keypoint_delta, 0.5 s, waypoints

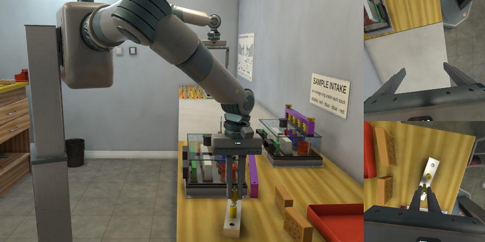R 147 408 897, 1 100 0, -100 1 -1, 17. L 168 156 1889, 0 100 0, -100 0 6, 128. Base. Camera 483, 0 22 98, 100 0 0

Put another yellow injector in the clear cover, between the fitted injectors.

R465393589483501501517501501 L500500501499500499499500499 B500500500
